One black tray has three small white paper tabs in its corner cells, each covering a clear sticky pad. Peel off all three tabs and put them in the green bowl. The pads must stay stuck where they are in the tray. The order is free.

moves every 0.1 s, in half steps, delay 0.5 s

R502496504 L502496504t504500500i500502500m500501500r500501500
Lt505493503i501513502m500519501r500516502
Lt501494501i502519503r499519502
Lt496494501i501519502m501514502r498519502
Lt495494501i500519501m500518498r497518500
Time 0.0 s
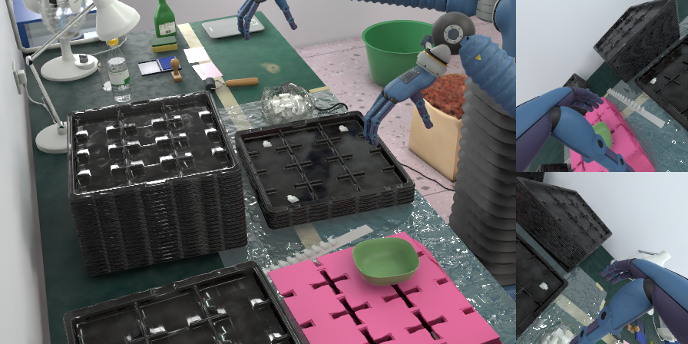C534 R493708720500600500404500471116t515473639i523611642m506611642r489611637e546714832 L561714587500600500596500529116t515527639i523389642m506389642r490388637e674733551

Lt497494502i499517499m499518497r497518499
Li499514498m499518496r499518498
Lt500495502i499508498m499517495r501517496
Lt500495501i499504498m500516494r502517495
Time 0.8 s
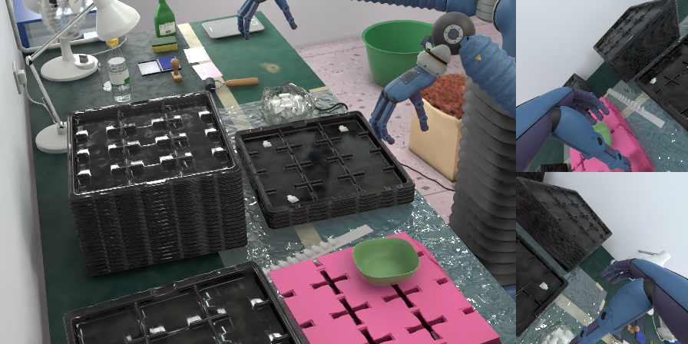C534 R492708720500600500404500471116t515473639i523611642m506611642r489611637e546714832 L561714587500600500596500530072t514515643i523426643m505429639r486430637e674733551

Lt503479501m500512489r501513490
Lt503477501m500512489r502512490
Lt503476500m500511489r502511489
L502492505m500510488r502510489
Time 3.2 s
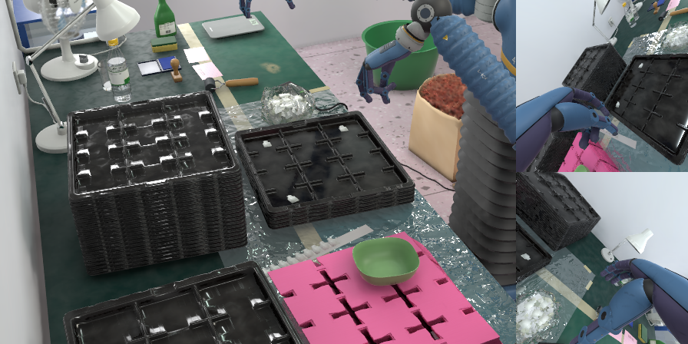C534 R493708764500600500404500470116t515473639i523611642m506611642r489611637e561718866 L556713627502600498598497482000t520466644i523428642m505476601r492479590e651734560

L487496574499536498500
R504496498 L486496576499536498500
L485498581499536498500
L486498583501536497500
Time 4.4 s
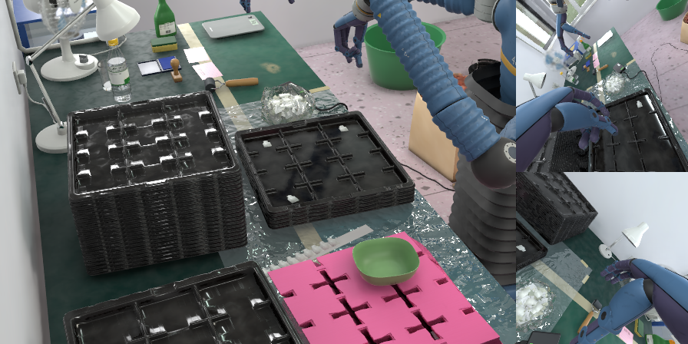C534 R493708770500600500404500471116t515473639i523611642m506611642r489611637e564719871 L545713679504600493556492417000t520466644i523428642m505476601r492479590e613735588

L500496511
hold
hold
hold
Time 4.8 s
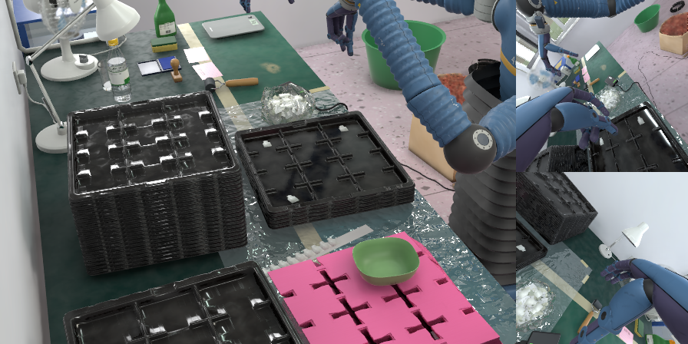C534 R493708771500600500404500471116t515473639i523611642m506611642r489612637e564719871 L542713696504600492543491410000t520466644i523428642m505476601r492479590e603734599

hold
R504494498
R505492496 L504496494
hold
hold
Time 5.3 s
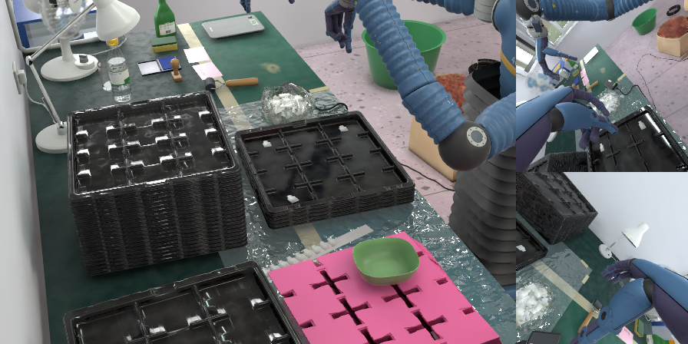C534 R493708771500600500404500471116t515473639i523611642m506611642r489611637e564719871 L542713697504600493542492410000t520466644i523428642m505476601r492479590e602734601

L504498498
hold
Le503494497
Le512470482
Le522446466
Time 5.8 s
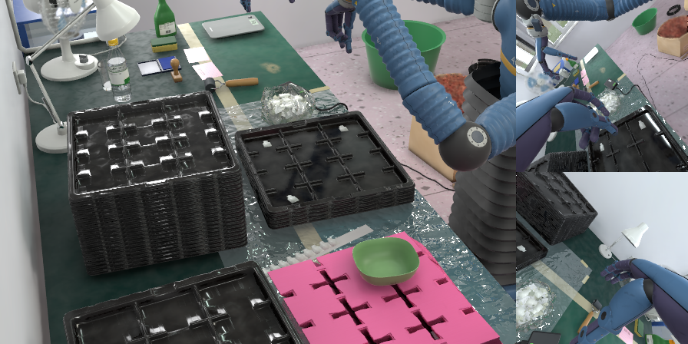C534 R493708770500600500404500471116t515473639i523611642m506611642r489611637e564719871 L542713696504600493542492410000t520466644i523428642m505476601r492479590e602734600

Le526438465
Le528436466
Le525436473
Le526438475
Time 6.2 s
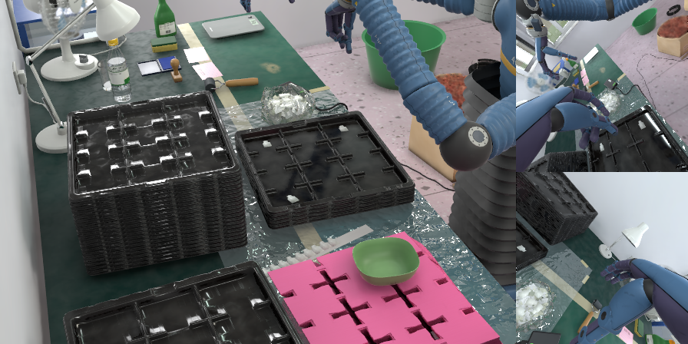C534 R493708770500600500404500471116t515473639i523611642m506611642r489611637e564718871 L542713697504600492542492410000t520466644i523428642m505476601r492479590e603731598

Le526436480
L504496498501500502500e526432484
Le527434486
Re499504498 Le526436490
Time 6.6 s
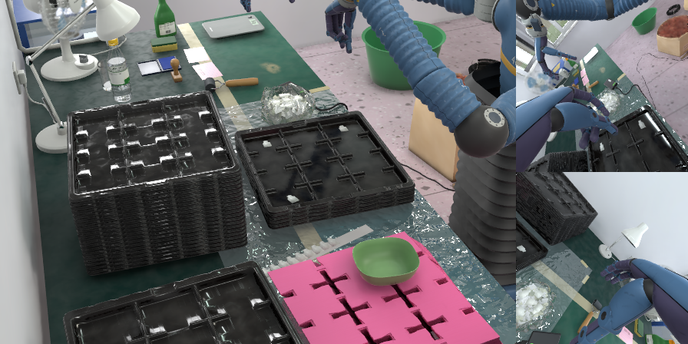C534 R493708770500600500404500471116t515473639i523611642m506611642r489611637e564719871 L542713697504600492542491410000t520466644i523428642m505476601r492479590e609716591

Le527434492
Le525434498
Le518452501
L501494497
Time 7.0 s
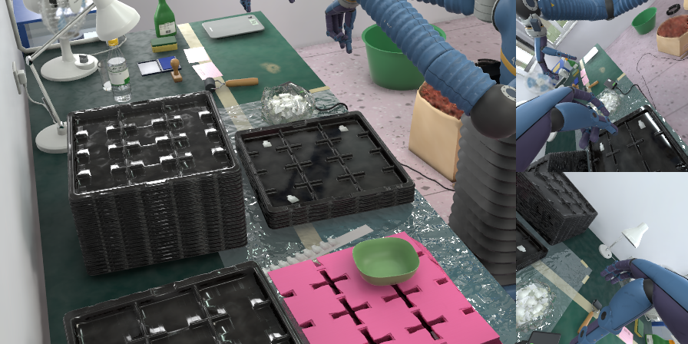C534 R493708770500600500404500471116t515473639i523611642m506611642r489611637e564719871 L542714697503600492542491410000t520466644i523428642m505476601r492479590e616701587

hold
hold
hold
hold
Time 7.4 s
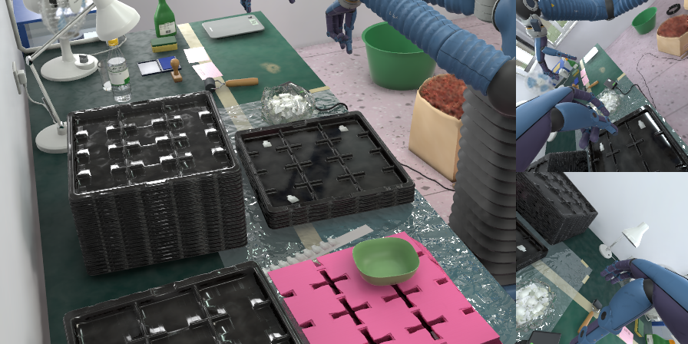C534 R493708770500600500404500471116t515473639i523611642m506611642r489612637e564719871 L542713697503600492542492410000t520466644i523428642m505476601r492479590e622687585

L503514503
L502536505e492516501
L501558508e489526500
L502572510e488534499
L501588513e488542497
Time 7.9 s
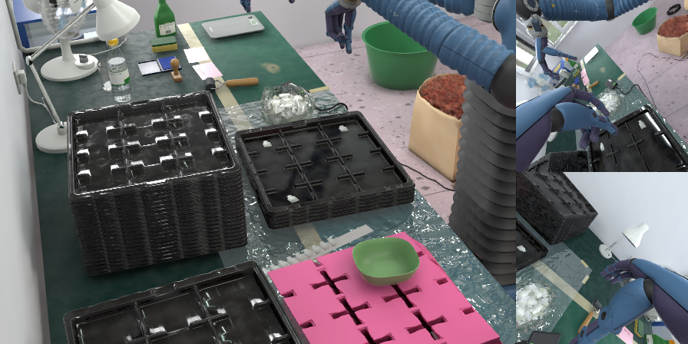C534 R493708770500600500404500471116t515473639i523611642m506611642r489612637e564719870 L542713696503600492542492410000t520466644i523428642m505476601r492479590e622687585

L501598513e486548498
L501602513e487552499
L503604512e485554500
L502600510e487554499
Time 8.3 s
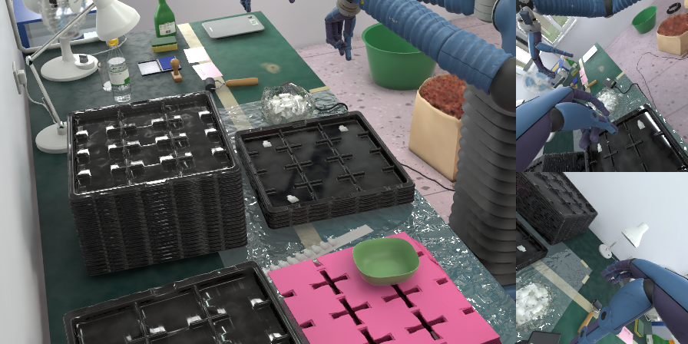C534 R493708770500600500404500471116t515473639i523611642m506611642r489612637e564719871 L542723698503600492542492409000t520466644i523428642m505476601r492479590e621691585

L501594506e487550501
L503582503
L503568503
L502546499
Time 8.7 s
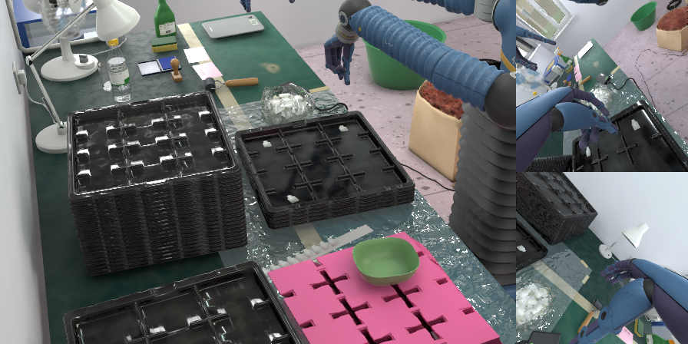C534 R493708770500600500404500471116t515473639i523611642m506611642r489612637e564719870 L542744701503600492542492410000t520466644i523428642m505476601r492479590e619700584

L502530499
L504512498
hold
L502498499
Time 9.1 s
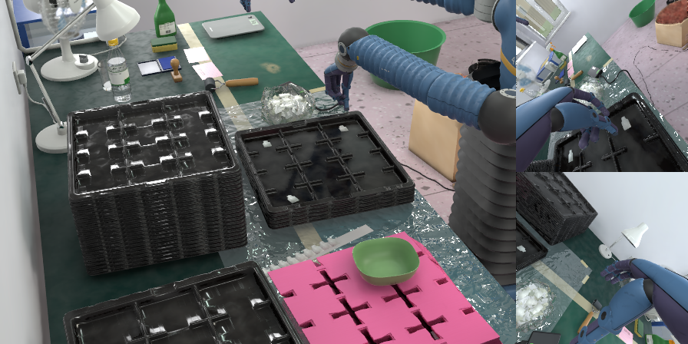C534 R493708770500600500404500471116t515473639i523611642m506611642r489612637e564719871 L542764702503600492542492410000t520466644i523428642m505476601r492479590e617709584

L502498499
hold
hold
L504514505
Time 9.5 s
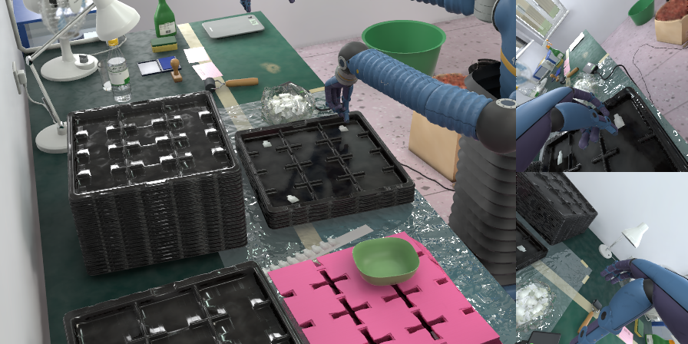C534 R493708770500600500404500471116t515473639i523611642m506611642r489612637e564719871 L542770703503600492542492410000t520466644i523428642m505476601r492479590e617712584

L505530511e489514509
L505534511
L501524506
L501516502
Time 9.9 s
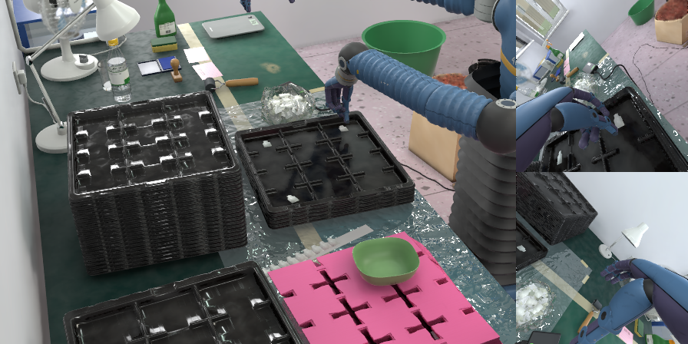C534 R493708770500600500404500471116t515473639i523611642m506611642r489612637e564719871 L542770703503600492542492410000t520466644i523428642m505476601r492479590e617712584

L502508499
L504502498
L503500497
L504498494i501500501
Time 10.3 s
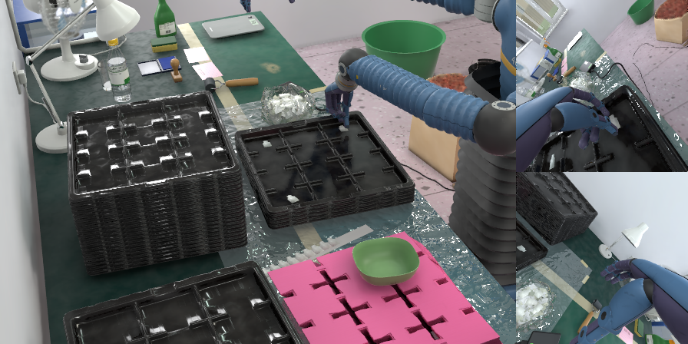C534 R493708770500600500404500471116t515473639i523611642m506611642r489611637e564719871 L542777705503600492542492410000t520466644i523428642m505476601r492479590e615714585

L503496492
L503492497492500497500
L501486502483500492500i501502501
L500484504480500489500i500502500
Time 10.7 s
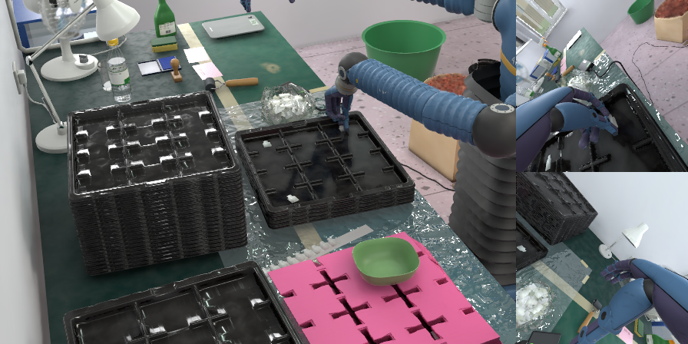C534 R493708770500600500404500471116t515473639i523611642m506611642r489612637e564719871 L542778705503600493542492410000t520466644i523428642m505476601r492479590e615715585

L499484503481500491500e470464537
R504496498 L502486499482500493500i498502498
L503484497484500494500i497501498
L504490494489500494500i497499498
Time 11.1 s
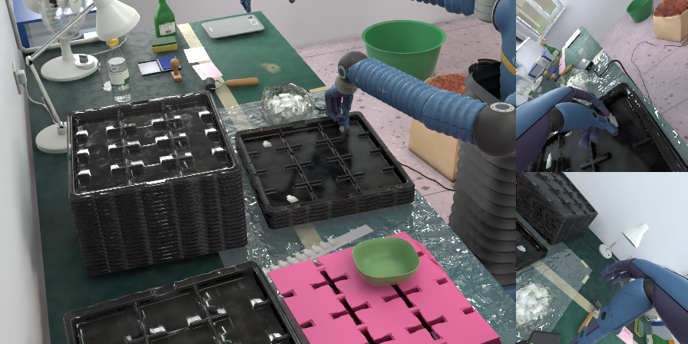C534 R493708770500600500404500471116t515473639i523611642m506611642r489612637e564719871 L542777704506599487541486410000t520466644i524428643m505476601r492479590e614713587

L504494494492500497500i499498499
L504496494i501498501
L503496492
Li502500501
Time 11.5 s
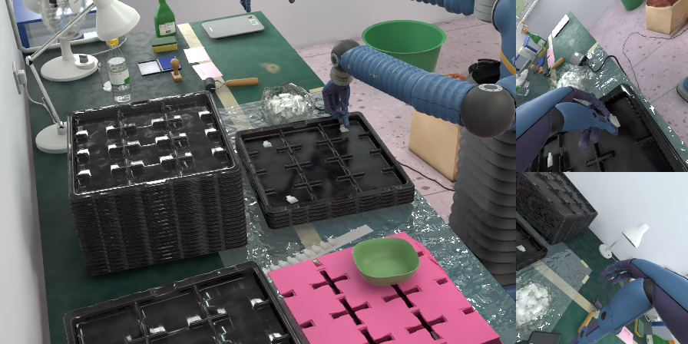C534 R493708770500600500404500471116t515473639i523611642m506611642r489612637e564719870 L542775703512596475540472413000t520466644i522430641m505476601r492479590e609706593

hold
hold
hold
L505498491503500501500
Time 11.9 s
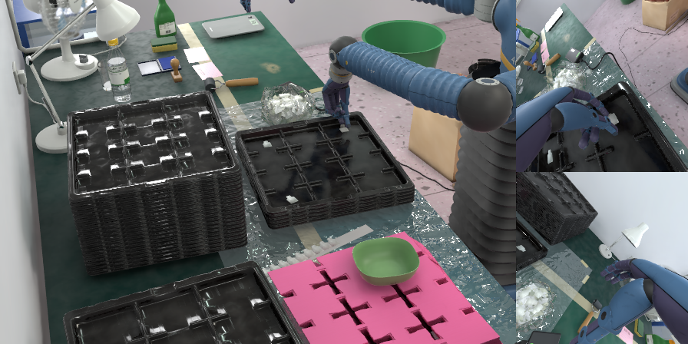C534 R493708770500600500404500471116t515473639i523611642m506611642r489612637e564719870 L542774702513595471540468414000t520466644i522427642m505476601r492479590e609704594

L509500485505500502500
L508504483514500507500
L506508489520500511500
L506508493522500510500
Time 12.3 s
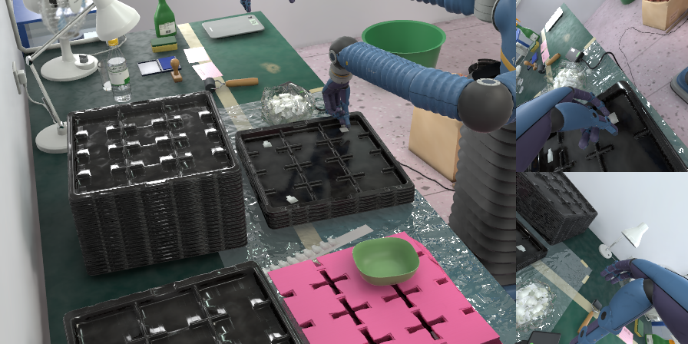C534 R493708770500600500404500471116t515473639i523611642m506611642r489612637e564719871 L542774702513595471540468414000t520466644i523428642m505476601r492479590e609704594

L504506500519500509500
L502506504514500507500
L501504506509500505500e503512497
hold
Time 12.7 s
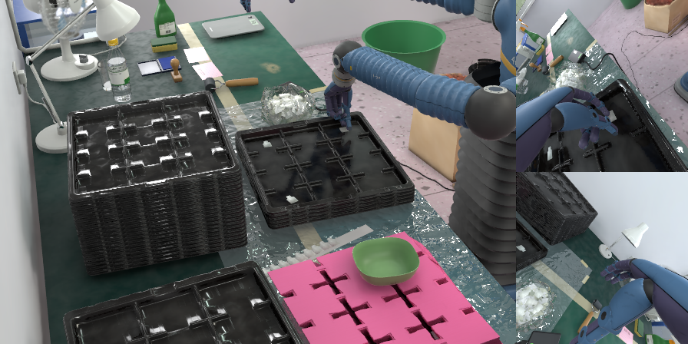C534 R493708770500600500404500471116t515473639i523611642m506611642r489612637e564719870 L543776700509597480541478412000t520466644i523428642m505476601r492479590e614709587

Li500500501
hold
hold
hold
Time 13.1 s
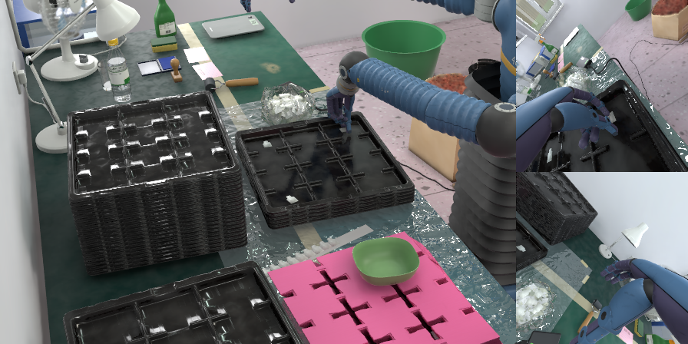C534 R493708770500600500404500471116t515473639i523611642m506611642r489612637e564719871 L543778701504599490542489410000t520466644i523428642m505476601r492479590e617714583

hold
Lt504473497
hold
Lt503478496
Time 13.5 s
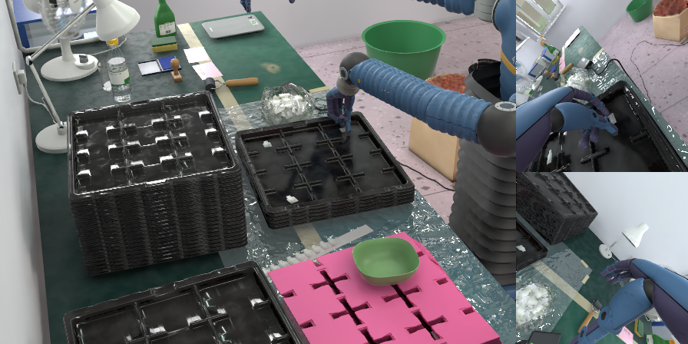C534 R493708770500600500404500470116t515473639i523611642m506611642r489612637e564719871 L543778701504599490542490410000t520466644i523428643m505476601r492479590e617714583

hold
Lt500495497i500501499
Lt500494497i499502498
Lt501493497i499504498
